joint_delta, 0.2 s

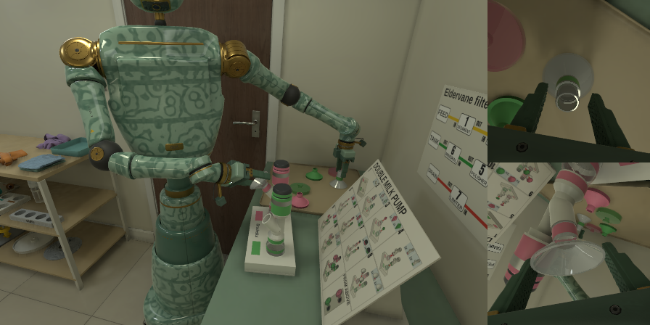R joints 33 -3 -72 76 91 -42 92, 285 259 980, -15 92 -37, -71 -36 -61, 78. L joints -34 56 31 59 93 -80 -128, 118 717 871, -1 0 -100, 97 -25 -1, 50. Torso joints 464. Base. Camera 976 12 1366, -88 25 -40, 27 96 0

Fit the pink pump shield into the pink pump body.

R500500500499501500499495 L539491471463483520474500 B500500500
